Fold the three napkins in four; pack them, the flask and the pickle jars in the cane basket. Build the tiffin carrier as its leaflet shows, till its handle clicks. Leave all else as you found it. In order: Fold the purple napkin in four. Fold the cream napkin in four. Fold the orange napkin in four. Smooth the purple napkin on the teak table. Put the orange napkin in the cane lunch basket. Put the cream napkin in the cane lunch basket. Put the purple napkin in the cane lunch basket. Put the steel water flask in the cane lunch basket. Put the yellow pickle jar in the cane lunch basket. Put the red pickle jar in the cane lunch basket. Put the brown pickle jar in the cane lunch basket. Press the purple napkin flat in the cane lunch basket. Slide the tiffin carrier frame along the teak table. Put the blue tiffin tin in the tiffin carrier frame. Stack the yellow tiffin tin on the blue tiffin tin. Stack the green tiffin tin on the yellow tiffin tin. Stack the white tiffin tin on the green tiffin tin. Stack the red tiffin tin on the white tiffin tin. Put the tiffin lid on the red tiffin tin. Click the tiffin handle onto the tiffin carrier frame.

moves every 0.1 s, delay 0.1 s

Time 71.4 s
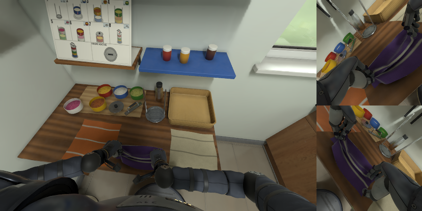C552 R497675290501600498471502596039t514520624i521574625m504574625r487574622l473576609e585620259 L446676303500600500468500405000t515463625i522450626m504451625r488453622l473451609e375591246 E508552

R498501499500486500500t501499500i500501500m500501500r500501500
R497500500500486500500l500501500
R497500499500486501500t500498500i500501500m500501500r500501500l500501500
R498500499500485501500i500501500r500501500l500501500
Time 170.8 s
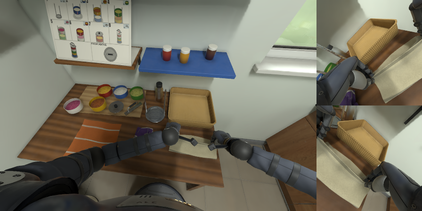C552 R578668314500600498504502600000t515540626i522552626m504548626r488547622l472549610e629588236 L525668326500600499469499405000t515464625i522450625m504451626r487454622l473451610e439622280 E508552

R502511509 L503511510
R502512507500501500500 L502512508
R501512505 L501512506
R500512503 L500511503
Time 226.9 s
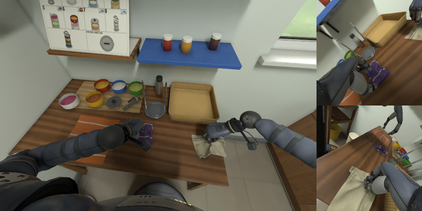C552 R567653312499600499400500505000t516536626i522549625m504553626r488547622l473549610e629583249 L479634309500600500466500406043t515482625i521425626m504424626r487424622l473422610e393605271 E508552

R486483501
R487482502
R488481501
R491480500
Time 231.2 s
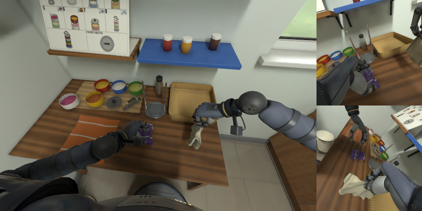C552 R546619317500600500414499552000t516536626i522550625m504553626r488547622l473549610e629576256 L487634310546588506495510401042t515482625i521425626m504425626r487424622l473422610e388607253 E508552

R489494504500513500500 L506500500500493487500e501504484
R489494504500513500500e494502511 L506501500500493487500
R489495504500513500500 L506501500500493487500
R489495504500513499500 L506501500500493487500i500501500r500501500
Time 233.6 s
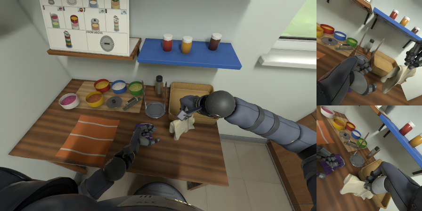C552 R530612323500600500465500594000t515536625i522549625m504553626r488547622l473549610e613585276 L498633311585542531535500406041t515481625i521426626m504425626r487425622l472423610e406618219 E508552

hold
hold
hold
hold
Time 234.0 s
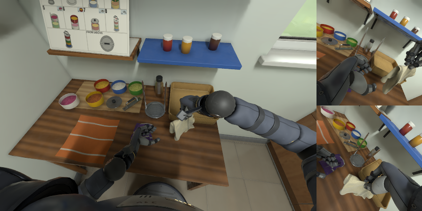C552 R530612323500600500465500594000t515536625i522549625m504553626r488547622l473549610e613585276 L498633311585542531535500406041t515481625i521426626m504425626r487425622l472423610e406618219 E508552

hold
hold
R501501499501498501500
R502502499502495501500
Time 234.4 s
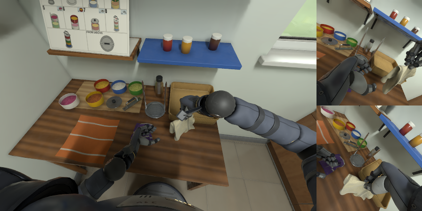C552 R530612323500600500465500594000t515536625i522549625m504553626r488547622l473549610e614585275 L498633311585542531535500406041t515481625i521426626m504425626r487425622l472423610e406618219 E508552

R502503498502493501500
R502503498502493502500
R502503498502493503500
R501503498502492503500
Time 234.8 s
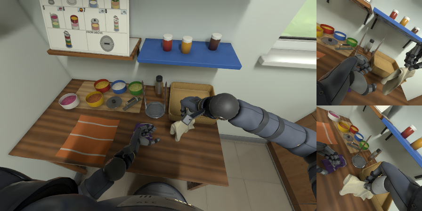C552 R530613322497600503456496590000t515536625i522550625m504553626r488547622l473549610e617585271 L498633311585542531535500406041t515481625i521426626m504425626r487425622l472423610e406618219 E508552

R501504498502491502500
R502504498502491502500
R503504498502491503500
R503504498502491503500
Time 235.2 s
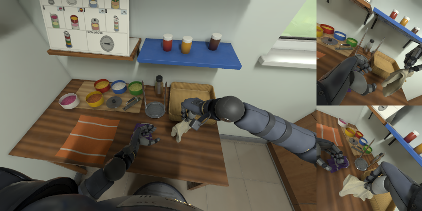C552 R531615322493600506444491583000t515536625i522550625m504553626r488547622l473549610e621584265 L498633311585542531535500406041t515481625i521426626m504425626r487425622l472423610e406618219 E508552

R502505498502491503500
R502505498502490503500
R502505497503490503500
R503505497503490503500
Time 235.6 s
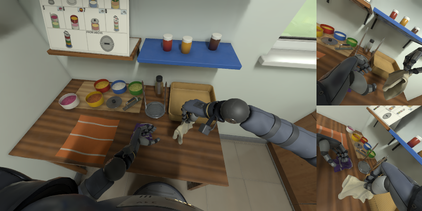C552 R532617321488599508433486573000t515536625i522550625m504553626r488547622l473549610e625582261 L498633311585542531535500406041t515481625i521426626m504425626r487425622l472423610e406618219 E508552

R503505498502489503500
R502504498502489503500
R502505498503489503500
R503506497503489504500
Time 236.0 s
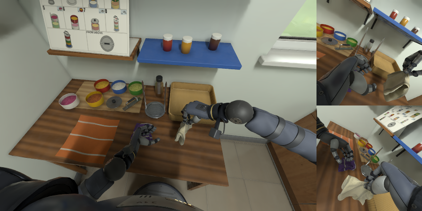C552 R533619320482598509423480561000t515536625i522550625m504553626r488547622l473549610e627580257 L498633311585542531535500406041t515481625i521426626m504425626r487425622l472423610e406618219 E508552

R503505497503489504500
R503505498503489503500
R503505498503488503500
R503505498503488503500
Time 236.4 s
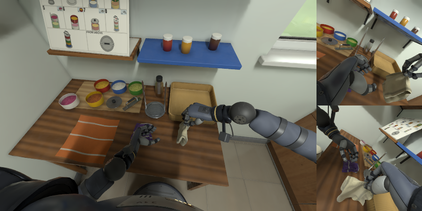C552 R534621319476596510415474546000t515536625i522550625m504553626r488547622l473549610e629579255 L498633311585542531535500406041t515481625i521426626m504425626r487425622l472423610e406618219 E508552

R502506498503488503500e501499499
R503506497503488504500
R506508497502489504500
R509511496502490505500
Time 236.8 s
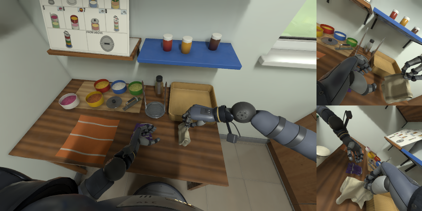C552 R535624318469595509410467529000t515536625i522550625m504553626r488547622l473549610e629580253 L498633311585542531535500406041t515481625i521426626m504425626r487425622l472423610e406618219 E508552

R514517494503490507500
R519521493503491509500
R522523493502493509500
R524522494501495508500
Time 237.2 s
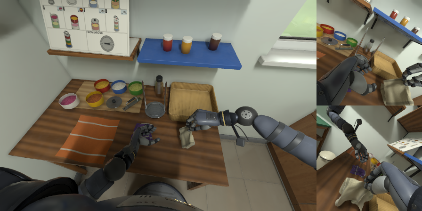C552 R541631315457590507411456516000t515536625i522550625m504553626r488547622l473549610e629585247 L498633311585542531535500406041t515481625i521426626m504425626r487425622l472423610e406618219 E508552

R526521496501497506500
R527521497501498505500
R527520496501499505500
R527520496501500505500
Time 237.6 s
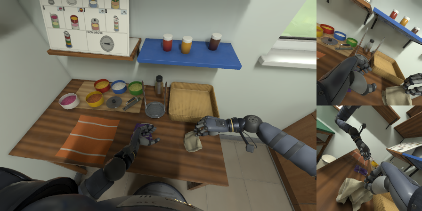C552 R552640313448585507415448512000t515536625i522550625m504553626r488547622l473549610e628589241 L498633311585542531535500406041t515481625i521426626m504425626r487425622l472423610e406618219 E508552

R527519497501500503500e500503495
R526519497500500502500e499502498
R525518497500500502500e498504498
R524518497500500502500e496506499
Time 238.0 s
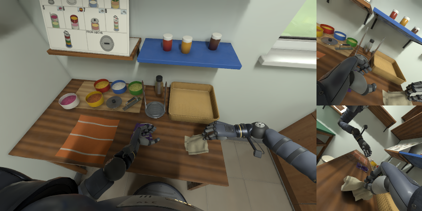C552 R564648312444582508418443511000t515536625i522550625m504553626r488547622l473549610e627591239 L498633311585542531535500406041t515481625i521426626m504425626r487425622l472423610e406618219 E508552

R524518497500500502500e496507501
R524517498500500502500e496506502
R522517498
R521516498500500501500
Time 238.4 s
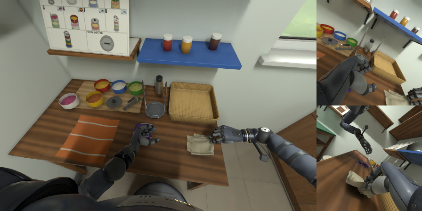C552 R574656311441580508420440511000t515536625i522550625m504553626r488547622l473549610e625594240 L498633311585542531535500406041t515481625i521426626m504425626r487425622l472423610e406618219 E508552

R520515498500500502500
R520514498
R520512498
R519511498
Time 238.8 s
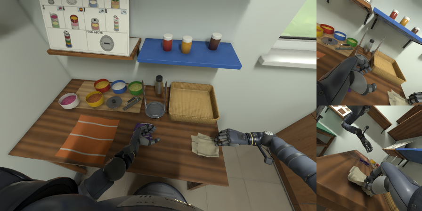C552 R583662310439579508422439511000t515536625i522550625m504553626r488547622l473549610e622597243 L498633311585542531535500406041t515481625i521426626m504425626r487425622l472423610e406618219 E508552

R518510499
R516508499
R509505499
R503502499501500500500
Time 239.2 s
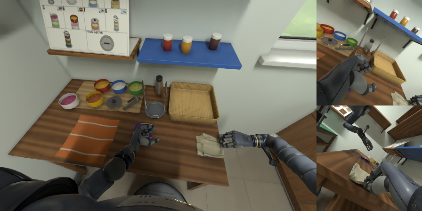C552 R591666309439579508422439511000t515536625i522550625m504552626r488547622l473549610e620599246 L498633311585542531535500406041t515481625i521426626m504425626r487425622l472423610e406618219 E508552

hold
R500500500
hold
Lt500503501i499495501m500504498r500501500
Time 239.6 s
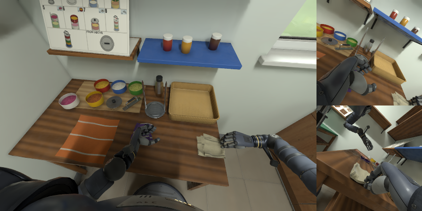C552 R591666309439579509422438511000t515536625i522550625m504552626r488547622l473549610e620599246 L498633311585542531535500406041t515481625i521426626m504425626r487425622l472423610e406618219 E508552

Lt500512501i498485501m500518487r501514494l501504499
Lt500523500i496475499m501530467r502530476l505526490
Lt500527498i495475497m502525458r502532457l507537471
Li496483497m502513464r503519454l505531456
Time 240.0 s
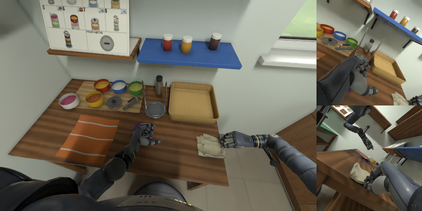C552 R591666309439579509422439511000t515536625i522550625m504552626r488547622l473549610e620599246 L498633311585542531535500406059t515502625i517402626m505454595r489454598l476448600e406618219 E508552

Lm501502484r502506469l502513463
Lt501503499m500501493r500500487l500501478
Lm500500496r500500495
L501500500t500499500i500502500l501500496
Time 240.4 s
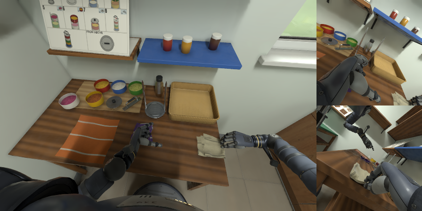C552 R591666309439579509422439511000t515536625i522550625m504552626r488547622l473549610e620599246 L498633311585542531535500406071t515511623i515394624m506457576r490460567l478461561e406618219 E508552

L507502501500502503500i500502501
L513504501500504505500t500497501i500503501
L516506502499504506500
L518507502499504507500t500496501i500505501
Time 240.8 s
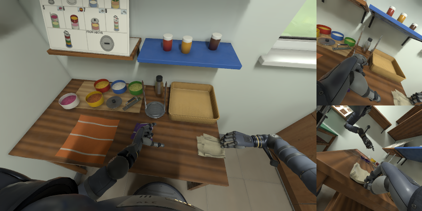C552 R591666309439579509422439511000t515536625i522550625m504552626r488547622l473549610e620599246 L502635311584547528531501405067t515509624i515397625m506456574r490460566l479461559e407620224 E508552

L521507502499505508500t500492502i500507502r500500499
L522508502499506508500t500496500i500504500r499500500
L523509502499506508500t500498501i500502501r499500500e510508528
L524508502499506509500t500495501i500505501m500500498r500500499l500499499e513508529
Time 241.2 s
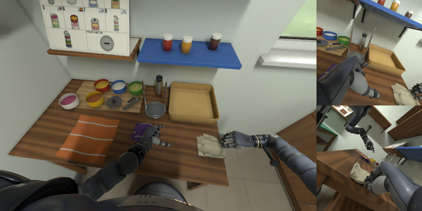C552 R591666309439579509422439511000t515536625i522550625m504552626r488547622l473549610e620599246 L512639312579557520523503403059t515504625i515403626m506456574r490460566l479461559e412624235 E508552

L525508503499507509500t500497499i500503499m500500501r501500500l500499500e517508527
L526509503498507509500t500494499i500506499m500500501l500500501e520508526
L527510502498507510500t500496498i500505498m500500501r500500501e522507526
L527510502499507510500t500494499i500503500e523506525
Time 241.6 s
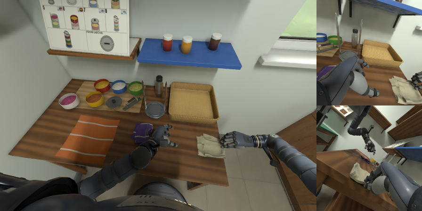C552 R591666309439579509422439511000t515536625i522550625m504552626r488547622l473549610e620599246 L523643313572568511512504401050t515498625i515410625m506456574r491460566l479461560e421628246 E508552

L527510503499507510500t500497500i500505500e525505524
L528509503499507510500t500495500i500506500e526504524
L528509502499507510500t500496500i500504500e527502523
L528510502499507510500t500492500i500505500e528501522
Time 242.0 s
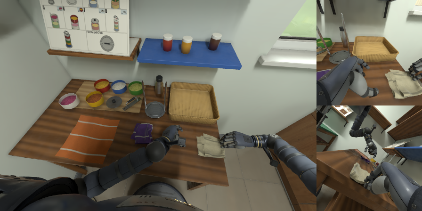C552 R591666309439579509422439511000t515536625i522550625m504552626r488547622l473549610e620599246 L535648313562579503501504400042t515493624i515416625m506456574r490460566l479461560e432629256 E508552

L527510502499507509500t500496500i500505500e528499521
L526509503499506509500t500493500i500505500
L526509502499506509500t500497500i500505500
L525510502499505508500t500497500i500505500
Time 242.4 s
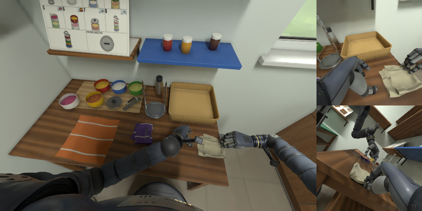C552 R591666309439579509422439511000t515536625i522550625m504552626r488547622l473549610e620599246 L546653314550587497491501400032t515486625i515421625m506456574r490460566l479461560e444629264 E508552

L523514501499503504500t500497500
L520517501t500496500i500502500
L518518500500500500500t500497500i500504500l500500499
L516517500t501493499i501508499m500500498r500500498l500500498
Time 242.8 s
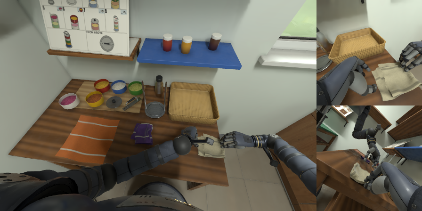C552 R591666309439579509422439511000t515536625i522550625m504552626r488547622l473549610e620599246 L555660314546588494488500401027t515483625i515425625m506456574r490460566l479461560e453628266 E508552

L511517500t500499500i500499500m500500501r500499500l501500500e509499501
L505517500i500497500m500500501r500500501
L501511500m500500501r500500501l500500501
hold
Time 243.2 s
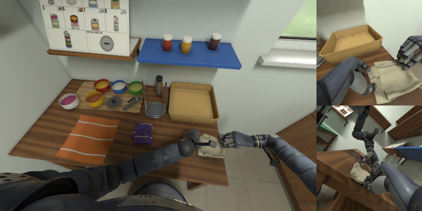C552 R591666309439579509422438511000t515536625i522550625m504552626r488547622l473549610e620599246 L558667314546588495488500401025t515481624i515425625m506456575r490460566l479461560e456628265 E508552

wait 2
L500500500
L500501500
L500502500501500500500
L500502500
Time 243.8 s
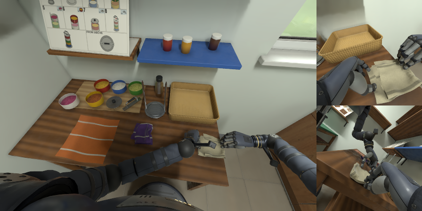C552 R591666309439579509422439511000t515536625i522550625m504552626r488547622l473549610e620599246 L558667314546588495488500401026t515481625i515425625m506456574r490460566l478461560e456628265 E508552

L500503500
L499503500
L499502500501500500500
L499502500
